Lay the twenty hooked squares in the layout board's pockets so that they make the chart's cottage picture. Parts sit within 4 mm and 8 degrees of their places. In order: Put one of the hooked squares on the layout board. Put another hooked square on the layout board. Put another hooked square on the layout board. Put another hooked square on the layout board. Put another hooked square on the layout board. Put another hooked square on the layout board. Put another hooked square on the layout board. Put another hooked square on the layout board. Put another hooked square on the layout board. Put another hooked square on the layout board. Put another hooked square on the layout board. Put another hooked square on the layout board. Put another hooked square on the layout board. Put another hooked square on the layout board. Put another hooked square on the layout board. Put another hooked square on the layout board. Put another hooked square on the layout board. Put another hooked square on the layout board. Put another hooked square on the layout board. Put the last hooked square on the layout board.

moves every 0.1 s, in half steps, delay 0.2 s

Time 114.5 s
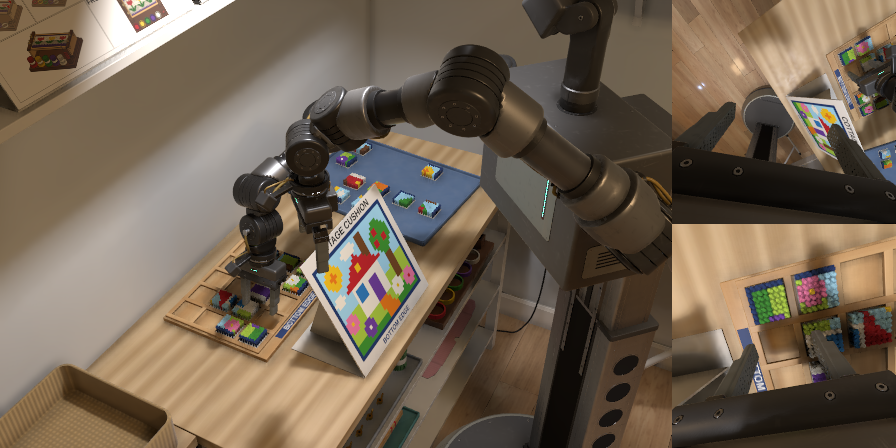C537 R450813584491598484413499549065e493722634 L486723524500600500472500596110e545629497

R547494638496502502500
R552496639e566470625
R551496637497502500500
R551496637497502500500
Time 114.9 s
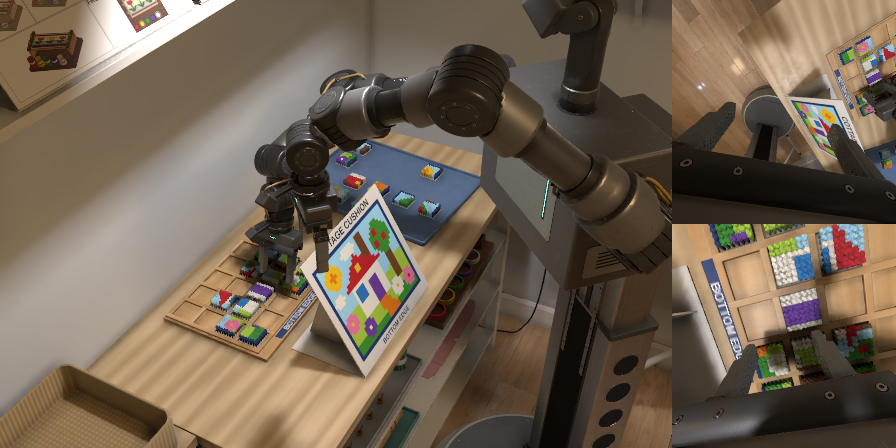C537 R460811613489598482414499551065e506718667 L486723524500600500472500596110e545629497

R551498637496502502500
R553498635496502502500
R554498636
R554500636497504500500
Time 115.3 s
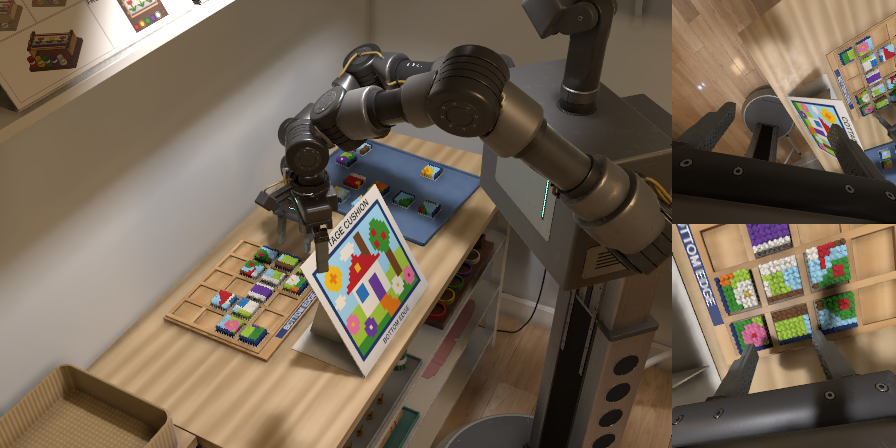C537 R468811637488597480414499552065e517714681 L486723524500600500472500596110e545629497

R556500635496504502500
R556502635
R557502636497502503500
R557502633496502502500
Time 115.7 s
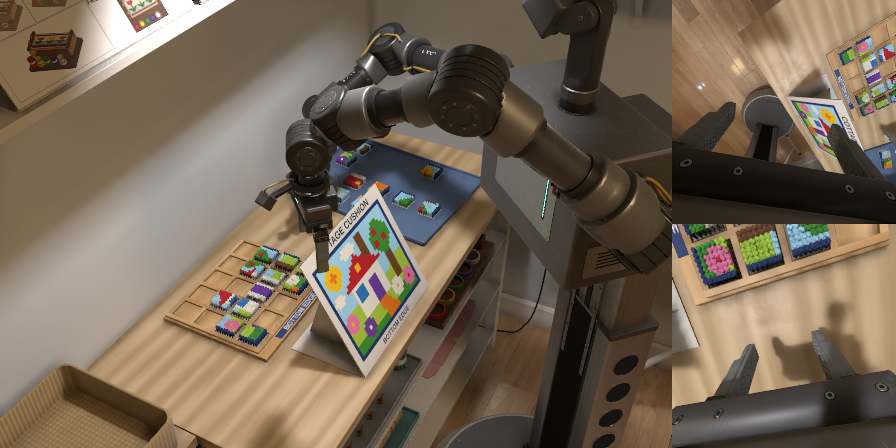C537 R479811663486597479415500553065e533707695 L486723524500600500472500596110e545629497

R561504634
R560504633497502503500
R561508632
R559508627497504503500
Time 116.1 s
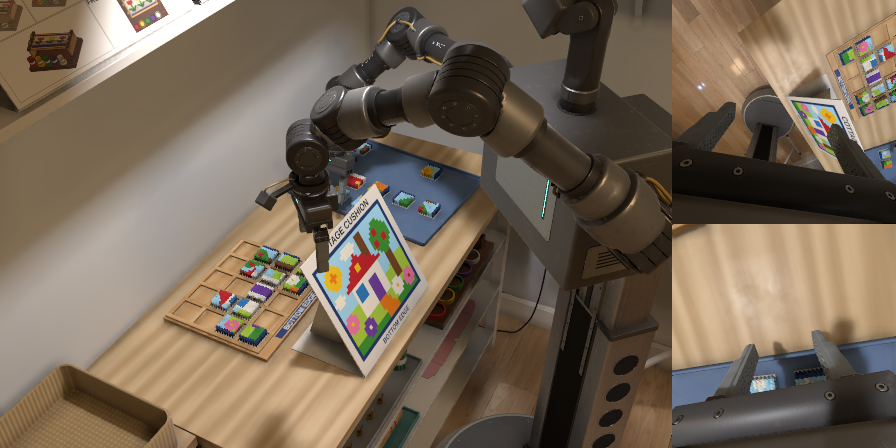C537 R490811689485596477416500554065e544700702 L486723524500600500472500596110e545629497

R556510616
R550510601497502500500
R542512581
R530516557
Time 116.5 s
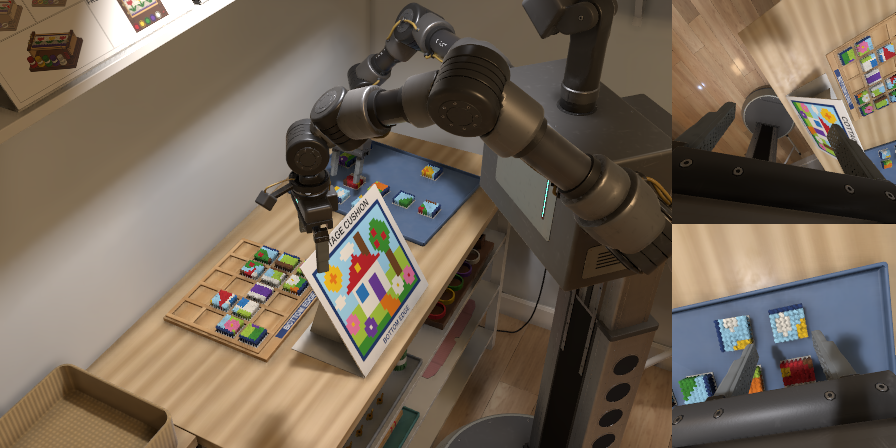C537 R502813713483595475417500556065e549698704 L486723524500600500472500596110e545629497

R520516538
R511512518
R505504507
hold
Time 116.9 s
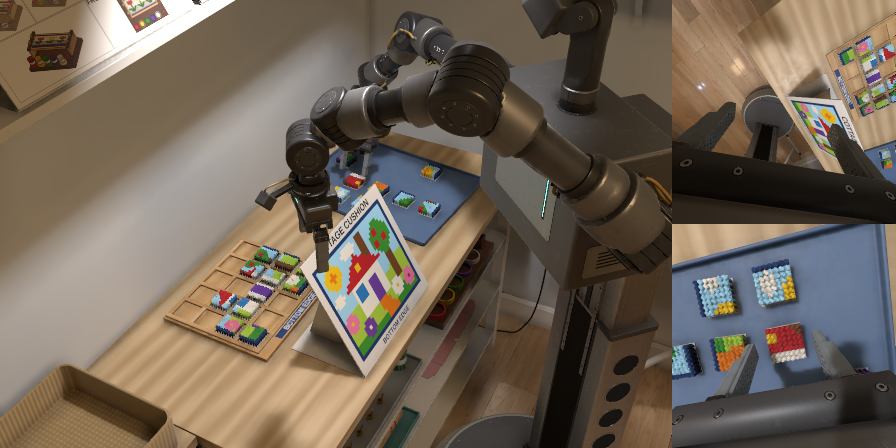C537 R507816724483595474417501556065e549702703 L486723524500600500472500596110e545629497

hold
R498514499499502502500
R498528499499504502500
R500534497
R501528498
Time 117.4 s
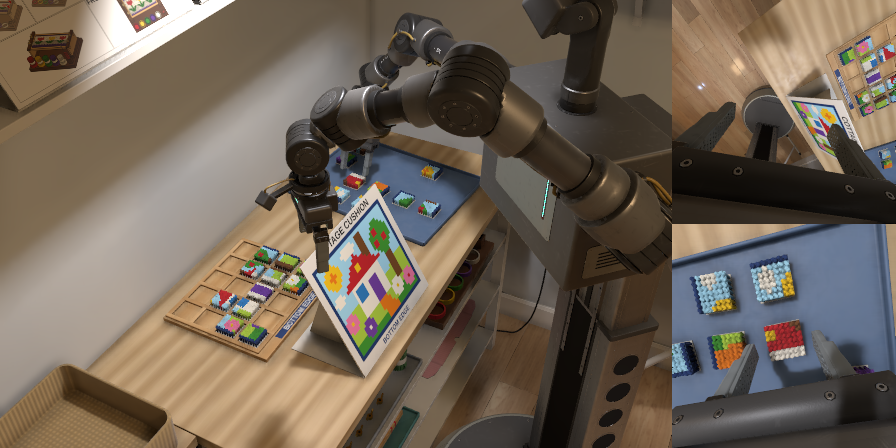C537 R507818724483595474417500556065e548705703 L486723524500600500472500596110e545629497

R501522498
R500514500502500501460
R500506500502500501460
R500502500500500500460
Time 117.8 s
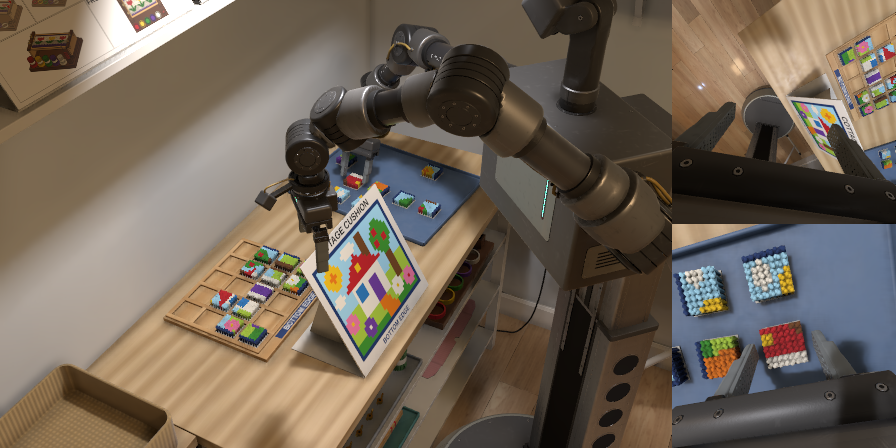C537 R507823724482595474418500557065e547709702 L486723524500600500472500596110e545629497

hold
R500500500500500500460
R500500500500500500490
R500498500500500500490
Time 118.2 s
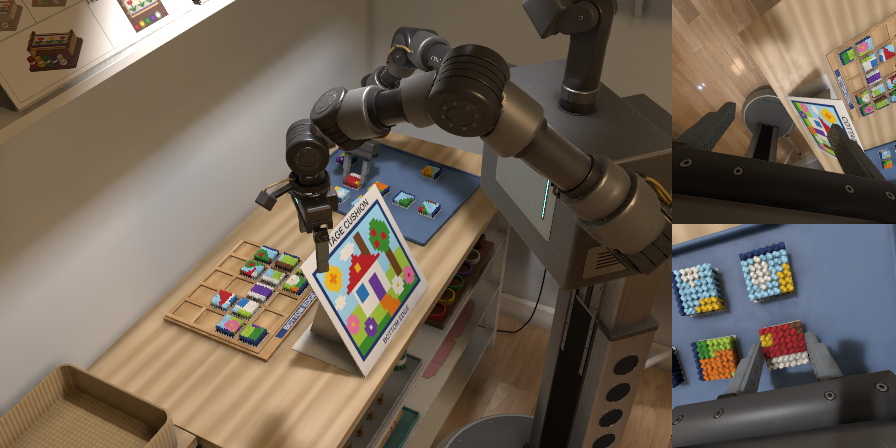C537 R507824724482595474418500557049e547710701 L486723524500600500472500596110e545629497

R500492500500500500490
R500484500
R501468498
R500456494500502500500
R489456482501508498500
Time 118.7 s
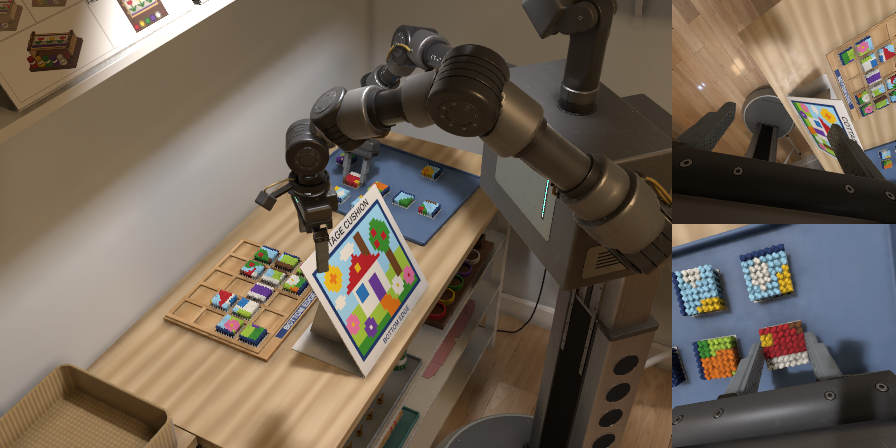C537 R507823724482595475418500557049e547708702 L486723524500600500472500596110e545629497

R476466464503514497500
R460476439501520496500
R447482420502528494500
R436488403502536494500
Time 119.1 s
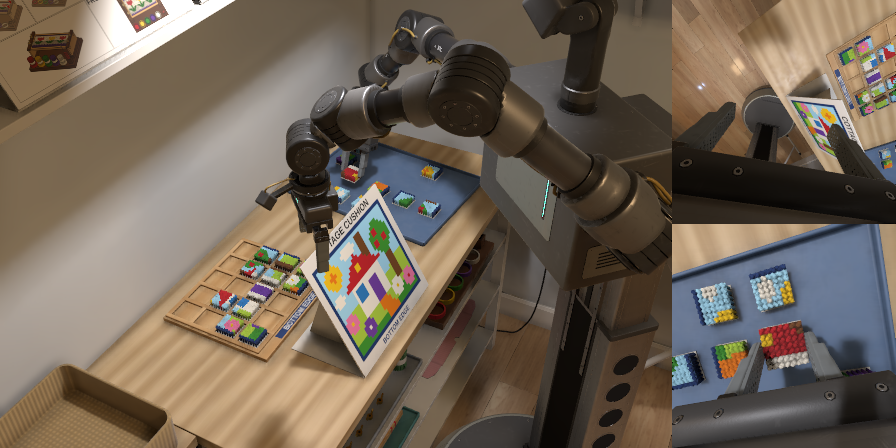C537 R505815721482595476421500561049e549700704 L486723524500600500472500596110e545629497

R426490389502542494500
R423490384504542495500
R420492381504544495500
R422494383503544497500e450528475
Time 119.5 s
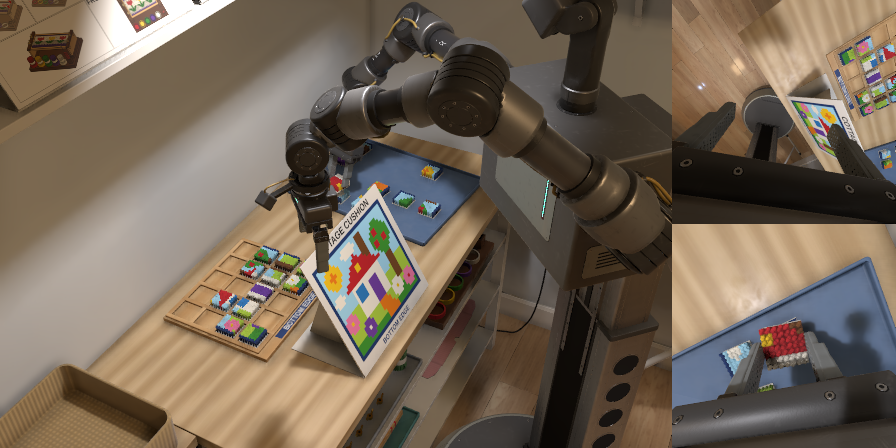C537 R493812703480596482437501577049e548698704 L486723524500600500472500596110e545629497

R421496380503544497500e435536465
R422496383503544500500e430538458
R423498381503544500500e421540448
R423500384503544500500e419544438
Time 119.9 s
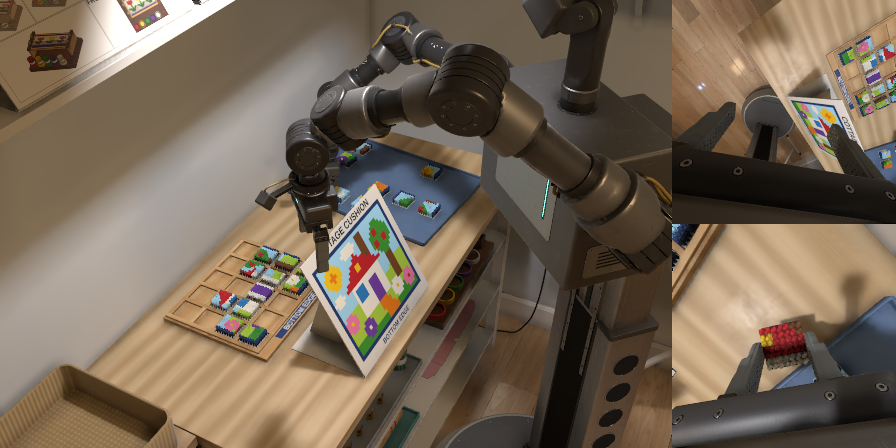C537 R478811681478597490462501592049e539703699 L486723524500600500472500596110e545629497

R420500381503544503500e414548426
R422502383503544503500e414548416
R422500383502544504500e412538406
R423502384502544504500
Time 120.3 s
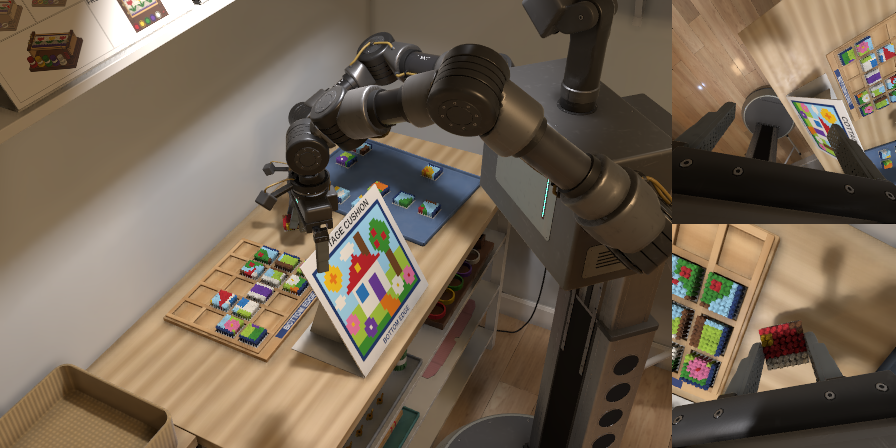C537 R463811658477597498491500600049e524712688 L486723524500600500472500596110e545629497

R423504384502544507500
R426506386502542507500
R431508393502540507500
R441508409500534506500
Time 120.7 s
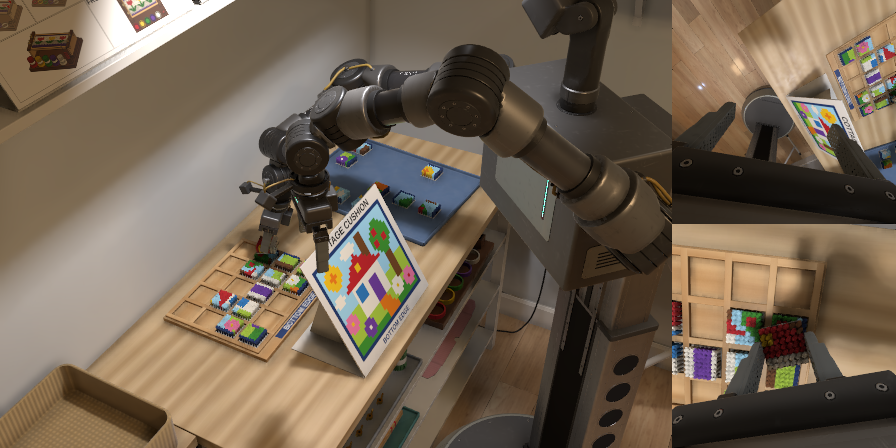C537 R448812635475597506520499598049e507719668 L486723524500600500472500596110e545629497

R450510426500528506500
R465512446500520506500
R476514464502514504500
R489510482
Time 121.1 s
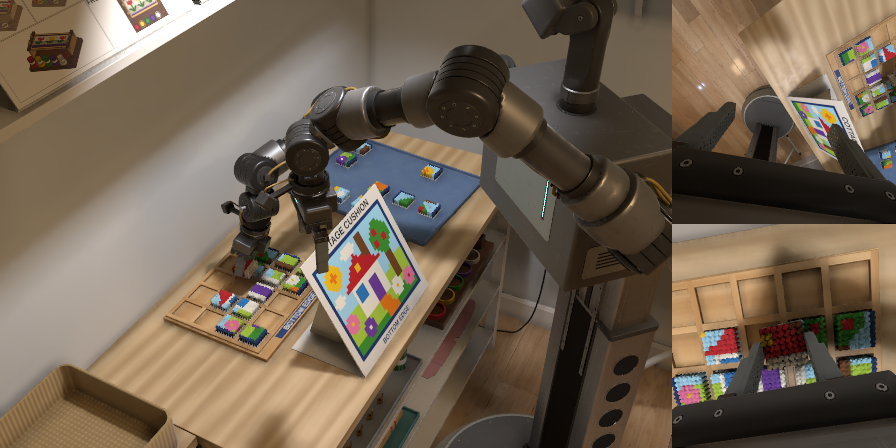C537 R436813617474596513543499590049e497724645 L486723524500600500472500596110e545629497

hold
hold
hold
hold
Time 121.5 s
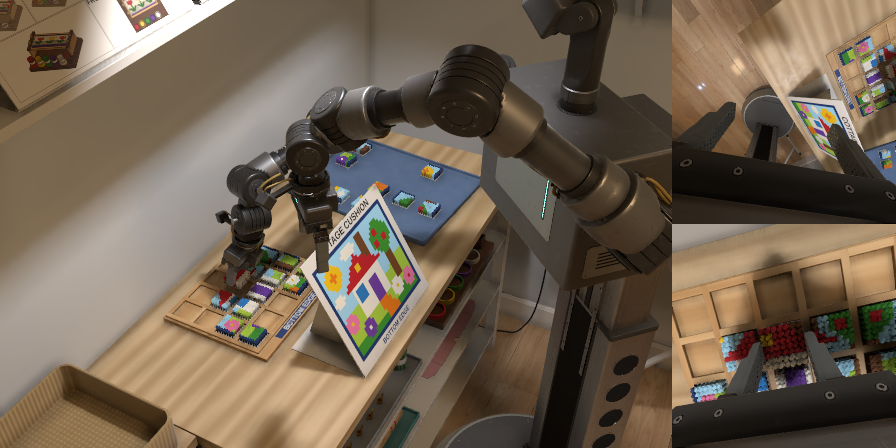C537 R432815612473595515548499587049e495725637 L486723524500600500472500596110e545629497

R502514501500502500500
R503528500
R503532500
R500524500499500502500
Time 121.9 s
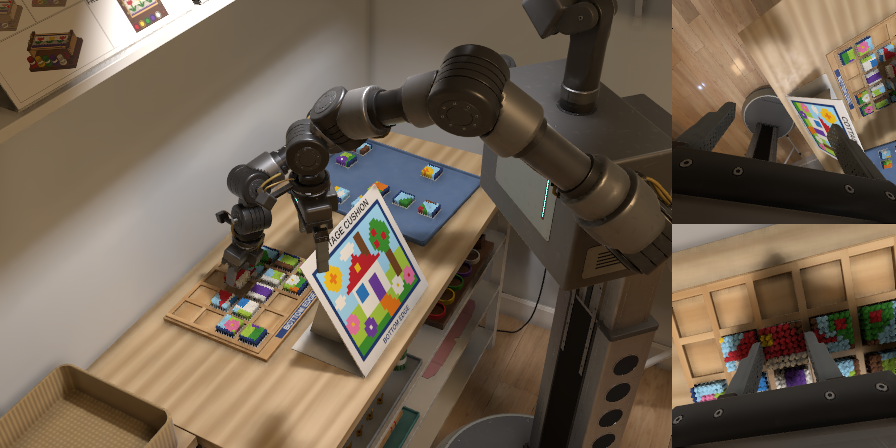C537 R432816612473595515549500587049e495726637 L486723524500600500472500596110e545629497

R500518500
R503512500500500500510
R501506498500500500504
hold
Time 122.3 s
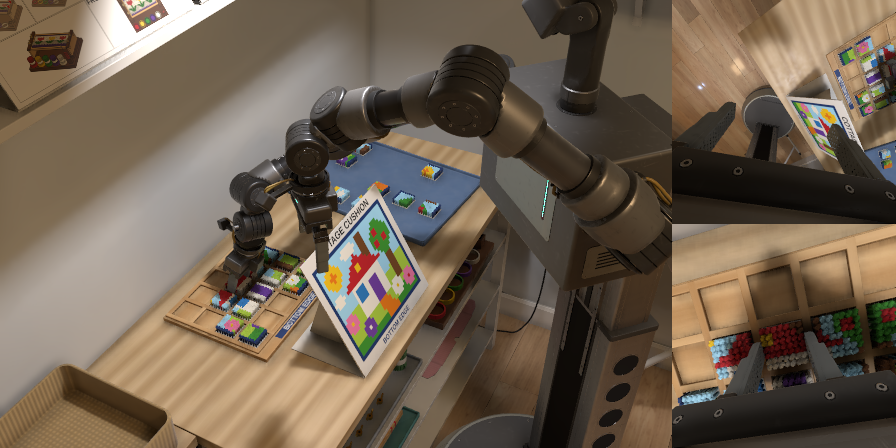C537 R433821612473595515549500587049e496729635 L486723524500600500472500596110e545629497

hold
hold
hold
hold
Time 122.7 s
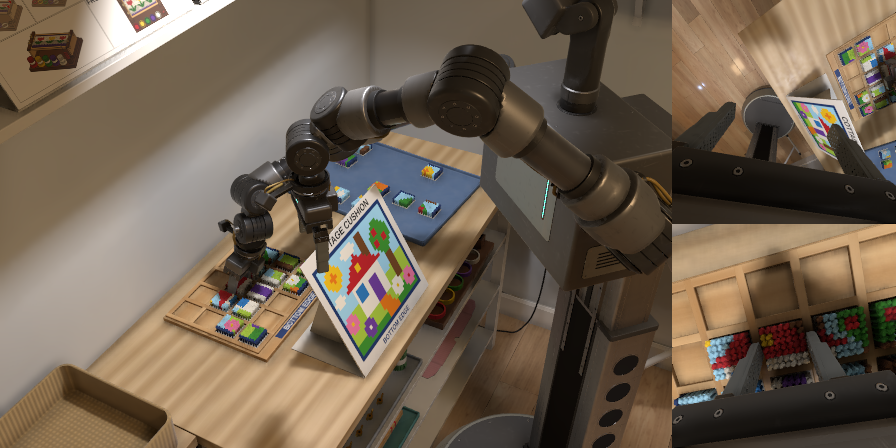C537 R433822612473595515549500587053e496729635 L486723524500600500472500596110e545629497

R500492500
R500482500
R500466500
R502458504
R513460519
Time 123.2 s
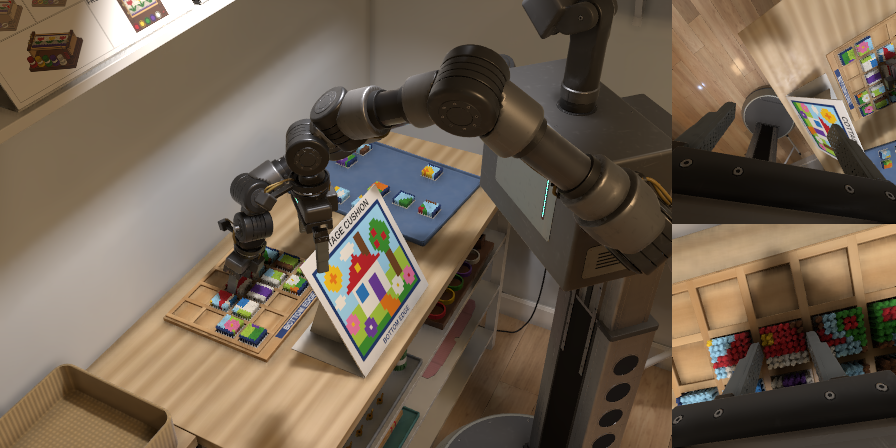C537 R433821612473595515549500587053e496728636 L486723524500600500472500596110e545629497

R524470539500500500512
R546480560500502500500
R565486574
R588490588498504499500
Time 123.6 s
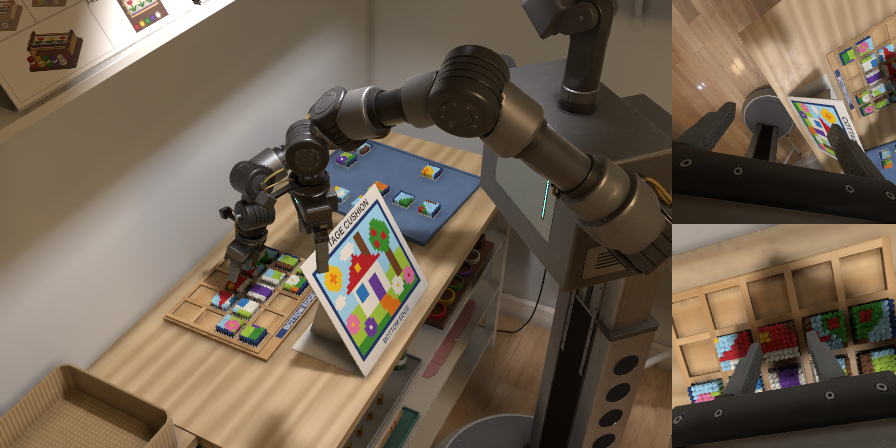C537 R435813615473595515549500587053e497725643 L486723524500600500472500596110e545629497

R599492596
R610494599500504497500
R612494599
R615496596500504500500
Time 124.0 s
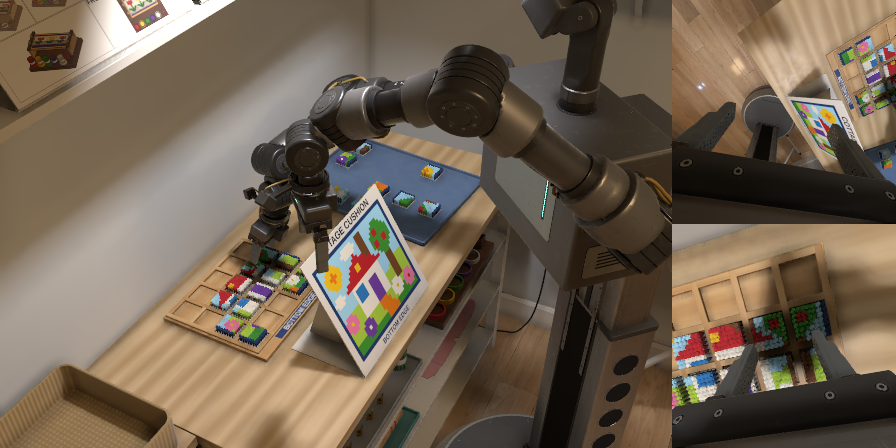C537 R450811631473595515551501586065e506723664 L486723524500600500472500596110e545629497

R614498595500504500500
R616500595
R616500592498502499500
R619502589498504499500
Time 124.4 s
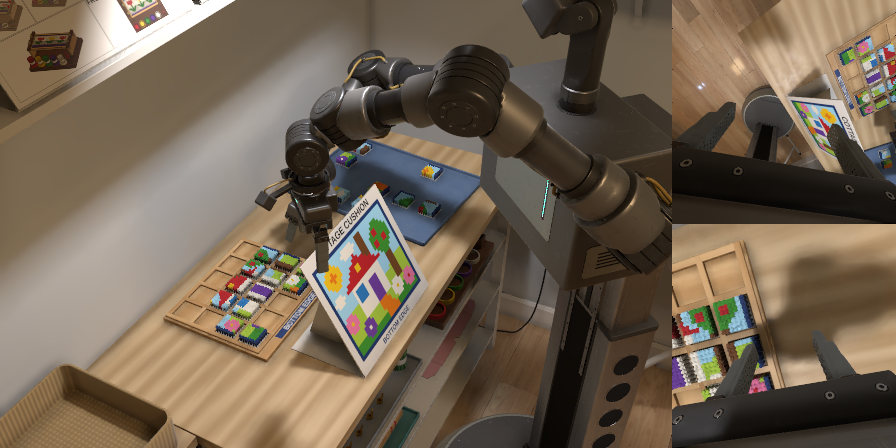C537 R472810650473595516553500585065e522717685 L486723524500600500472500596110e545629497

R619502589
R619504586
R620504587500502500500
R618506583500504500500
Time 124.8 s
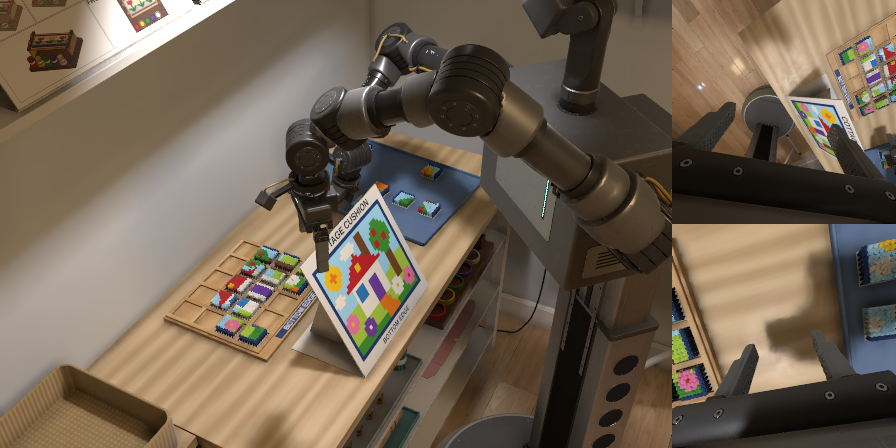C537 R494811668474595517555500584065e540706699 L486723524500600500472500596110e545629497

R620506582500504500500
R615508578498504499500
R609510573e538458511
R594512562500502500500e526478507
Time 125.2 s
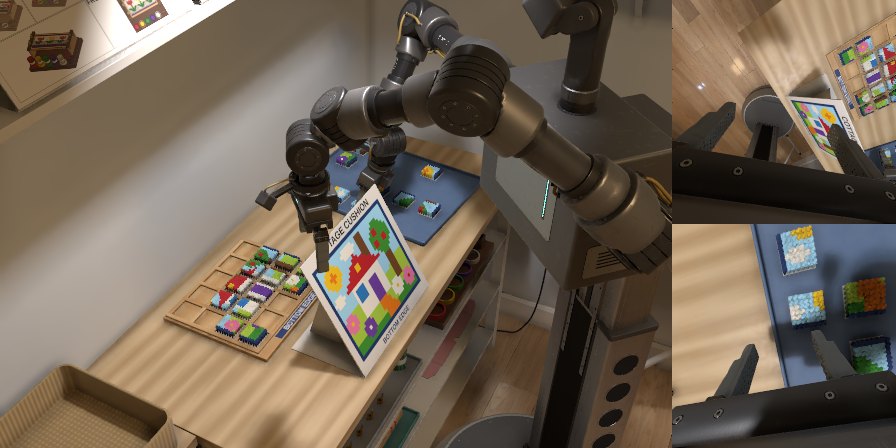C537 R517812684474595518556500583065e553692705 L486723524500600500472500596110e545629497

R579512549
R558516534
R539516523
R518512510
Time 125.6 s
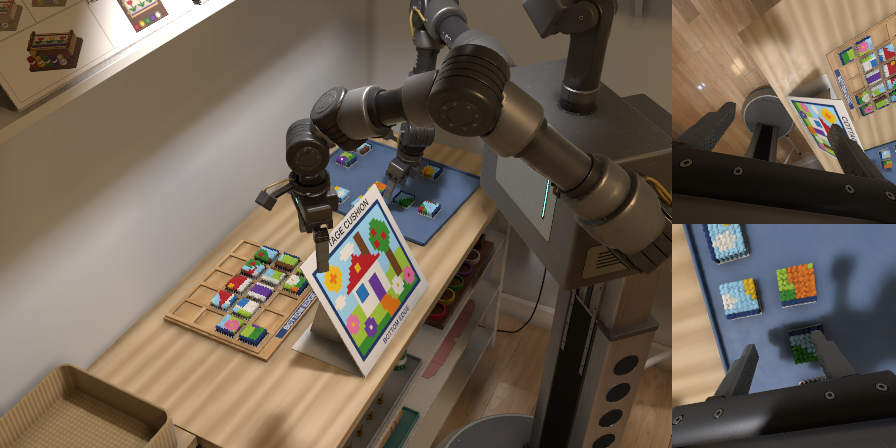C537 R536814697475595518558500582065e558687707 L486722524500600500472500596110e545629497

R507506504500502500500
hold
hold
hold
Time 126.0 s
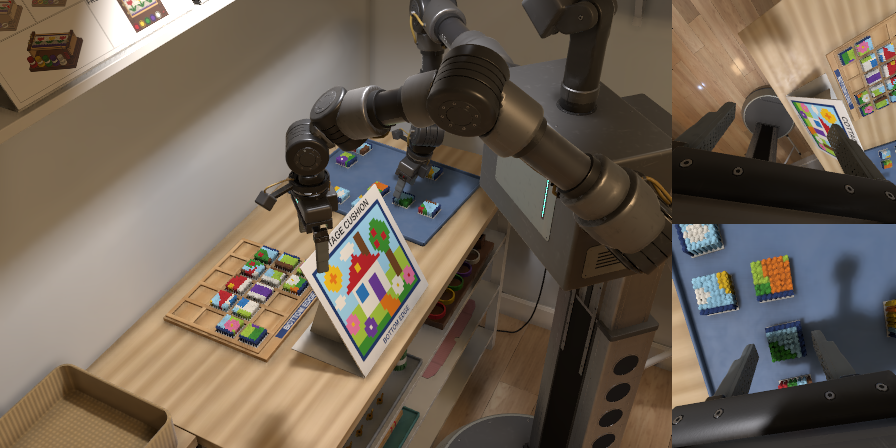C537 R541816700475595518558500582065e558688707 L486723524500600500472500596110e545629497

R498514499500498500500
R500528500
R500534500500498500500
R501528498
R500520500
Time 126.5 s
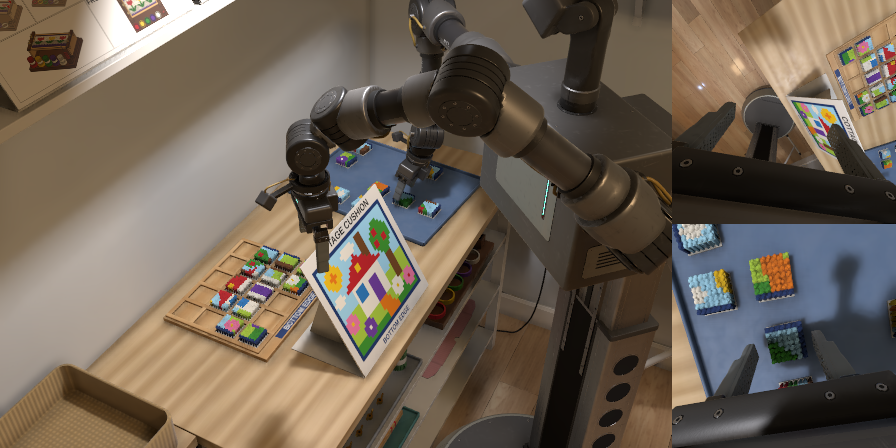C537 R541819700475595518558500582065e557691706 L486723524500600500472500596110e545629497

R503514500500500500460
R502506501502500501460
R501502498500500500460
R501500498500500500460
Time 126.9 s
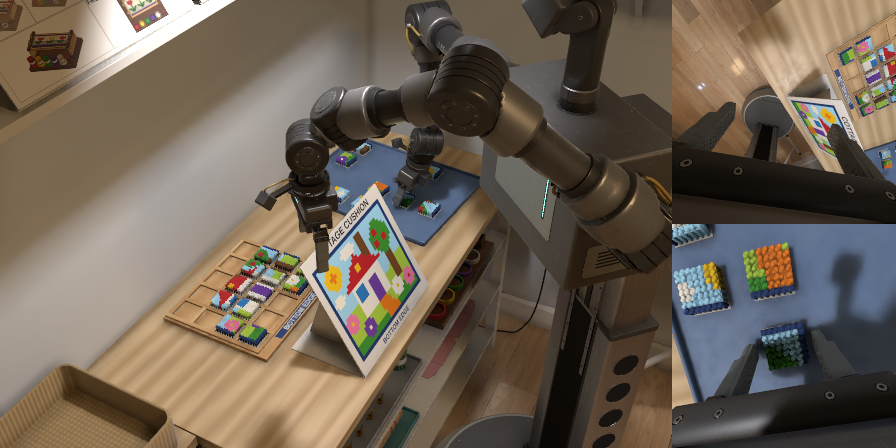C537 R541824700475595517557500582065e555695706 L486723524500600500472500596110e545629497

R500500500500500500490
R500500500500500500490
R500500500500500500490
R500494500
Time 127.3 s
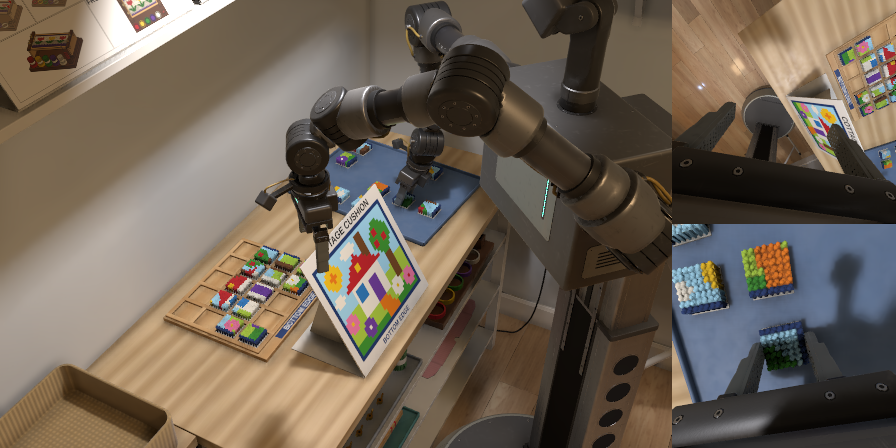C537 R541824700474595518557500582049e555696706 L486723524500600500472500596110e545629497

R500484500
R500468500
R497456497
R482456490
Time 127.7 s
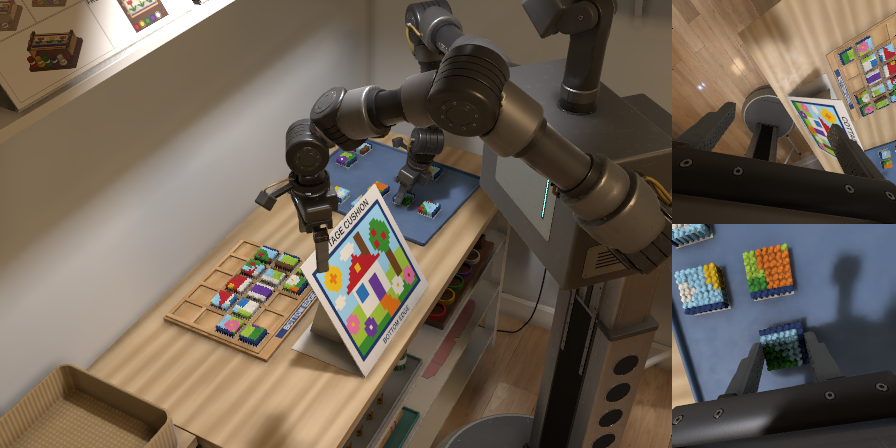C537 R541822700475595518557500582049e555695706 L486723524500600500472500596110e545629497

R462464480500498500500
R437476469
R416482460500498500500
R396486450500498500500
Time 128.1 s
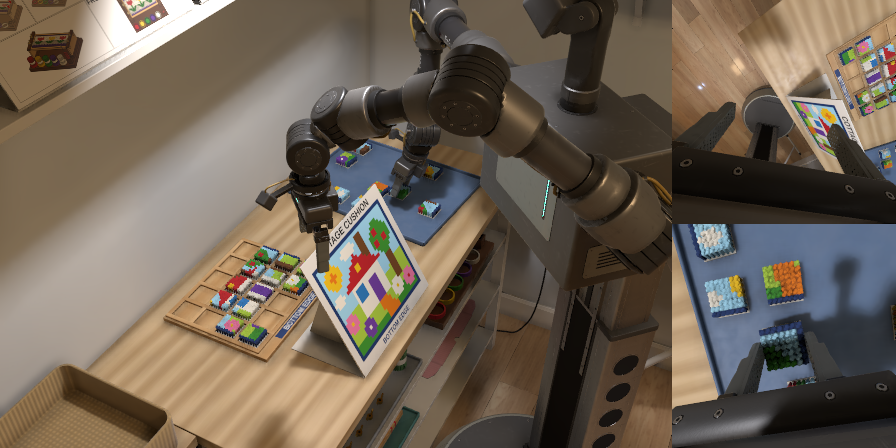C537 R537814698474595518557500582049e558687707 L486723524500600500472500596110e545629497

R384488442500496500500
R375490437
R373492439500498500500
R375494440500498500500
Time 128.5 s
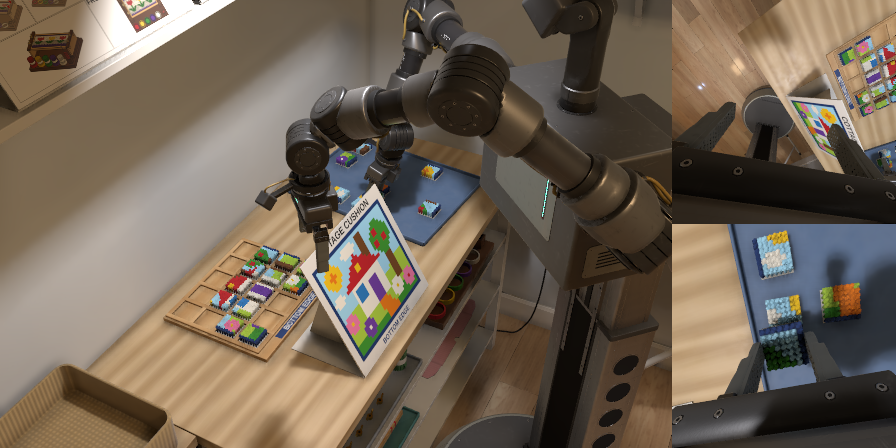C537 R516812688474595517555500584049e555690706 L486723524500600500472500596110e545629497

R376496438501496498500
R375498437501496498500
R375500437500496500500e420560449
R375500440e416552441
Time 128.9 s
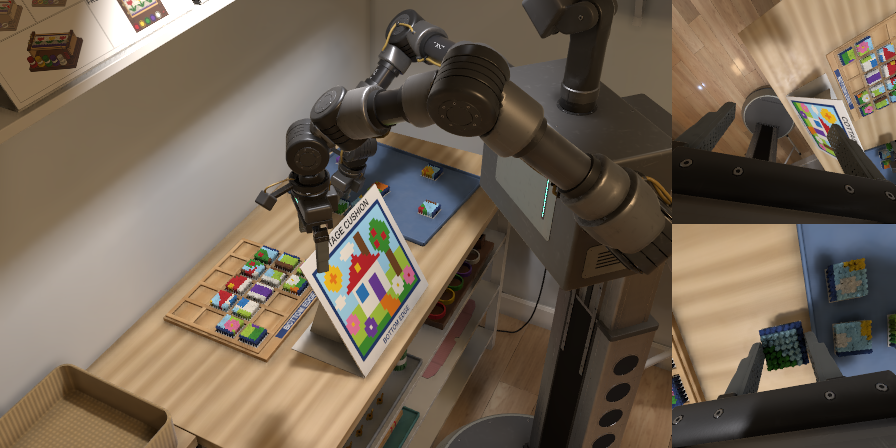C537 R492811676474595516553500585049e544702702 L486723524500600500472500596110e545629497

R373500439502496501500e414546434
R376502438
R376504438502496501500
R381506440
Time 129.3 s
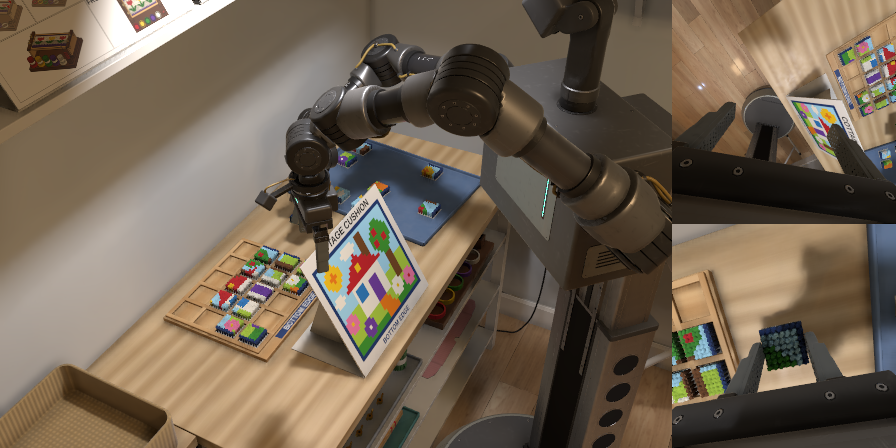C537 R468811664474595515551500586049e529712691 L486723524500600500472500596110e545629497

R389506445502498501500
R406508453502498501500
R422510462
R443514475502498501500
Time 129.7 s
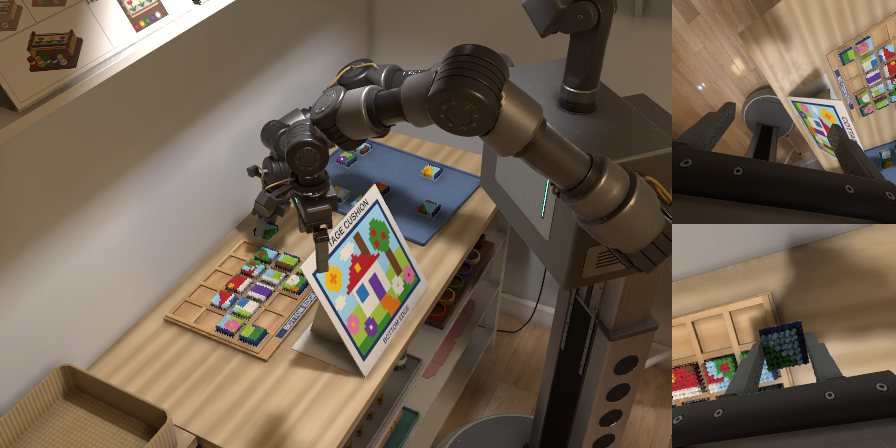C537 R445812653474595515550500587049e513720674 L486723524500600500472500596110e545629497

R462514483
R482510493
R494504498
hold
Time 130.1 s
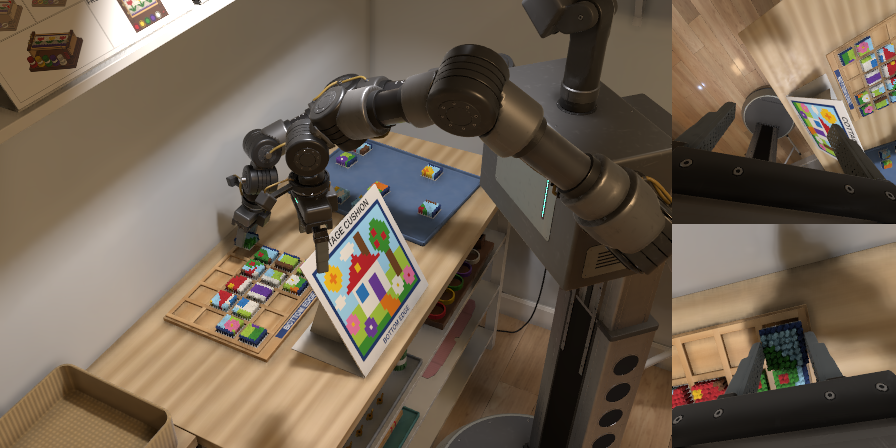C537 R435815648473595515549500587049e504723661 L486723524500600500472500596110e545629497

hold
hold
R500516500
R502530501498498499500
R502534501
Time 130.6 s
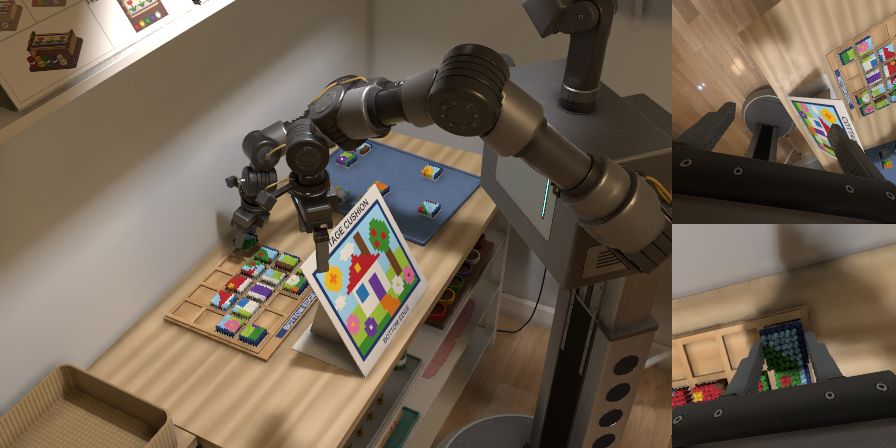C537 R434815648473595515549500587049e504723660 L486723524500600500472500596110e545629497

R502524501
R501516498
R500512500502500501510
R500506500500500500504
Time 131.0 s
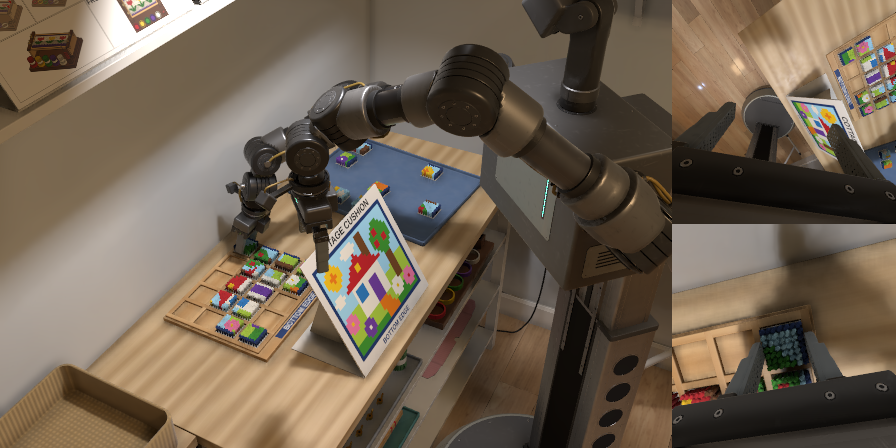C537 R434820648473595515548500588049e504726658 L486723524500600500472500596110e545629497

hold
hold
hold
hold
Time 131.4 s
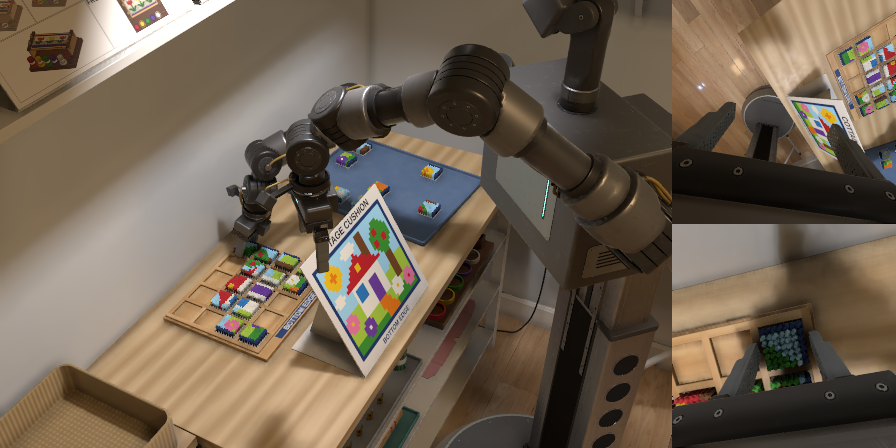C537 R434822648473595515548500588057e504727657 L486723524500600500472500596110e545629497

R500498500
R500492500
R500484500
R500468500
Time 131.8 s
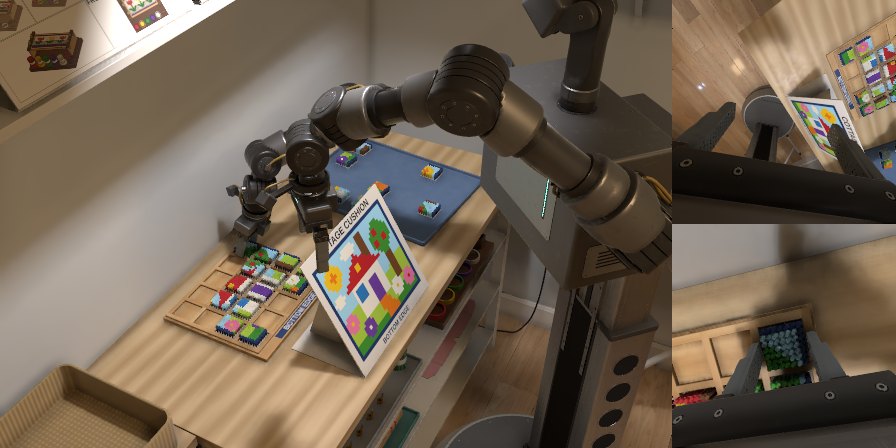C537 R434822648473595515548500588053e504727657 L486723524500600500472500596110e545629497

R504456501
R519458511500502500500
R539468528498502499512
R563482543495504496500
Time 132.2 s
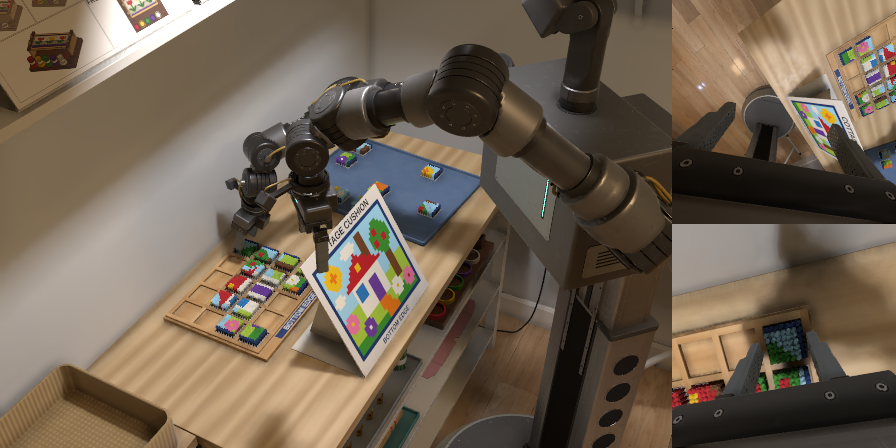C537 R435816648473595515548500588053e504724660 L486723524500600500472500596110e545629497

R580488558494504492500
R599492572492504491500
R611492580492506491500
R621494586494506489500
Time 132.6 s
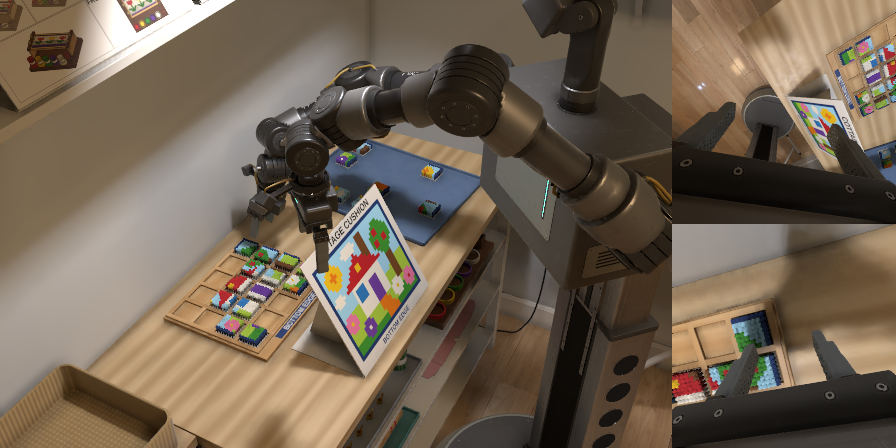C537 R447812657476596513551501586065e511720672 L486723524500600500472500596110e545629497

R623496584494506489500
R621500583492506488500
R621502583492506488500
R620502585491506489500
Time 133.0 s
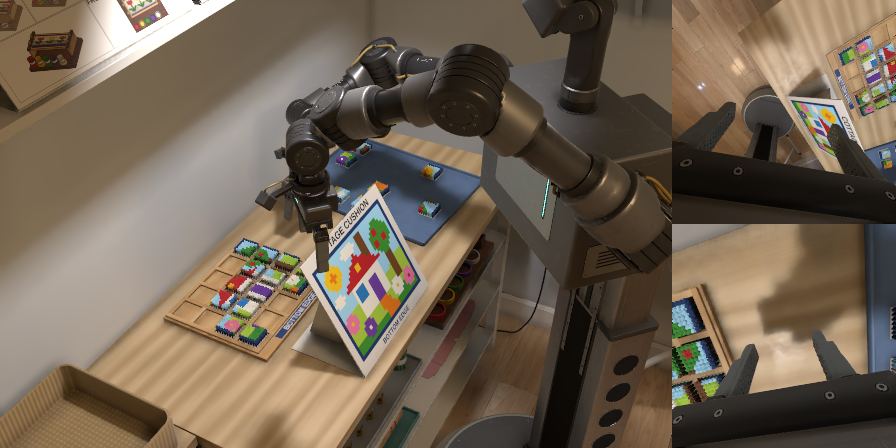C537 R470811673483598510554501584065e527713689 L486723524500600500472500596110e545629497

R621502586492506491500
R621504586494506489500
R620506585494506489500
R612508578494506489500
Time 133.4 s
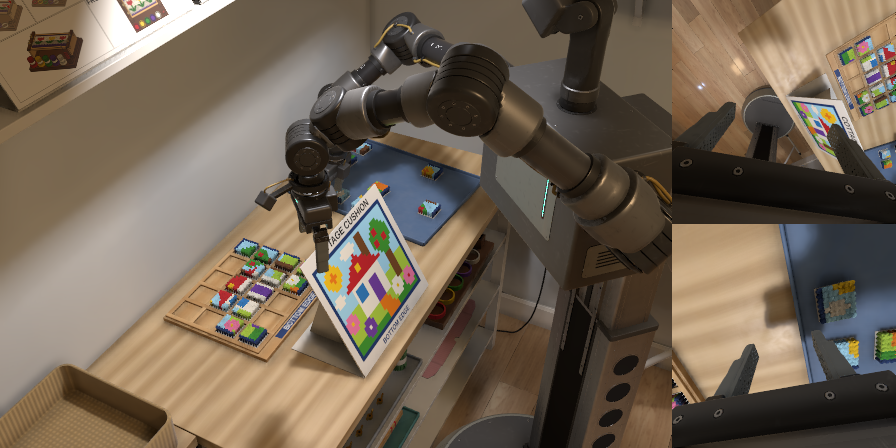C537 R493812690490599505558502582065e542703700 L486723524500600500472500596110e545629497

R605510574495506490500
R591514565495504493500
R575516554495504493500
R555518537
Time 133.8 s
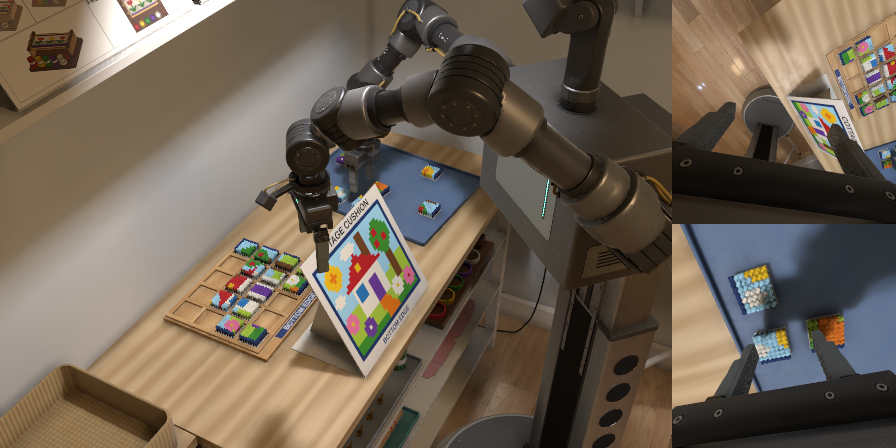C537 R516814706497600501561501579065e552692705 L486723524500600500472500596110e545629497

R534518524
R519514511500500497500
hold
hold
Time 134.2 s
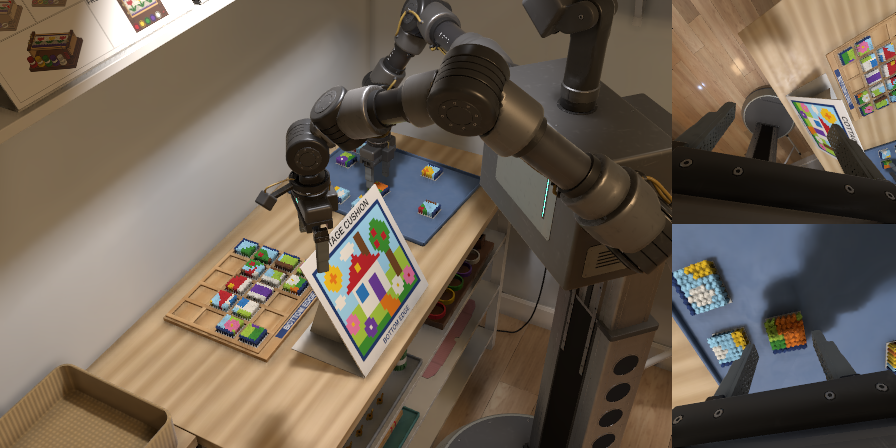C537 R524817712499600500562501579065e553691705 L486723524500600500472500596110e545629497

hold
R498512499
R498526499502502501500
R501534498
R500530500
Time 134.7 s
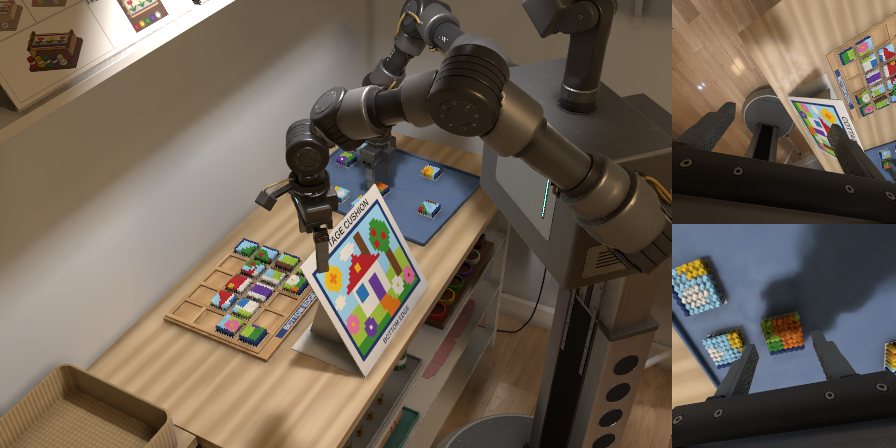C537 R525818712500600500562500579065e553692705 L486723524500600500472500596110e545629497

R500522500
R500514500500500500460
R501506498500500500460
R500502497500500500460
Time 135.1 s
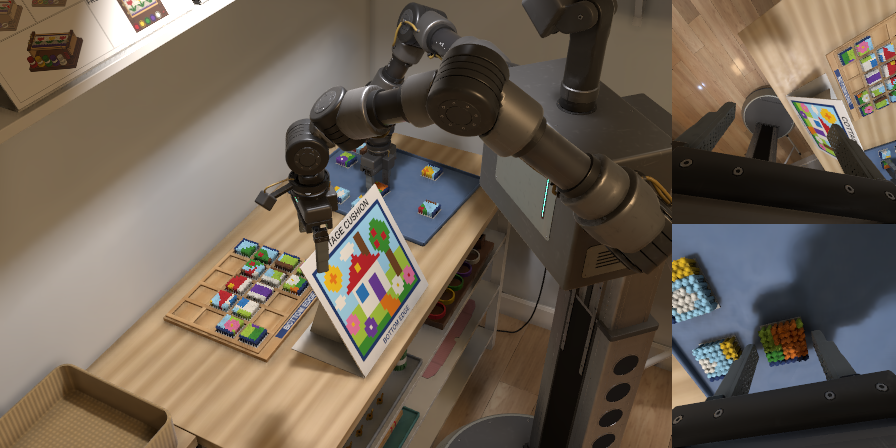C537 R524824712500600500563500578065e551697704 L486723524500600500472500596110e545629497

R500498500500500500460
R500498500500500500490
R500498500500500500490
R500498500500500500490
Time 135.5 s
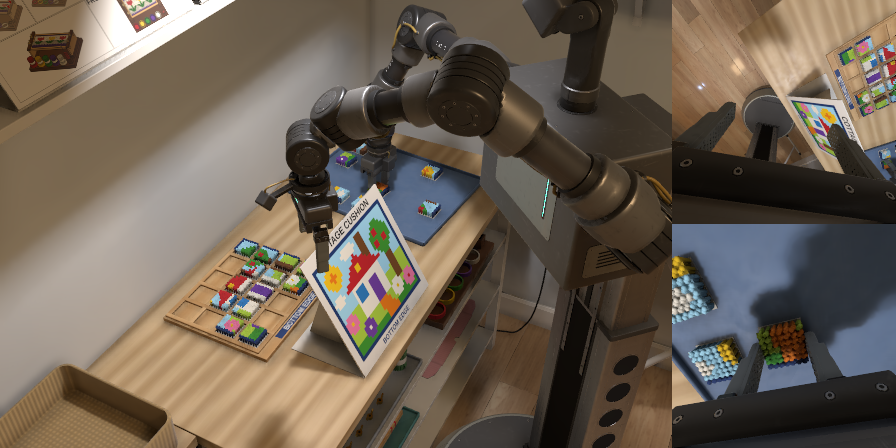C537 R525825712500600500563500578049e551698704 L486723524500600500472500596110e545629497

R500494500
R500484500
R500468497
R498456496
R492456482
